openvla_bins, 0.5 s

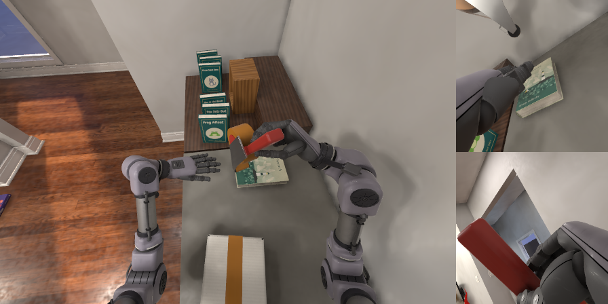R 70 -19 397, -97 23 6, -23 -97 9, 16, tips 14 26 124, 21 57 125, 5 57 125, -12 43 55, -28 40 51. L -125 105 661, 22 44 87, -92 40 3, 30, tips 56 -104 75, 30 -143 97, 5 -153 102, -20 -144 97, -44 -123 85. Base. Head 0 58. Camera 747, 0 -53 -85

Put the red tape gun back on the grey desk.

150 114 176 108 174 156 0 128 128 128 128 128 128 128 128 128 128 128 128 128 128 128 128 128 128 128 128 128 77 128 128 128 128 128 128 128 128 128 128 128 128 128 128 128 128 128 128 128 128
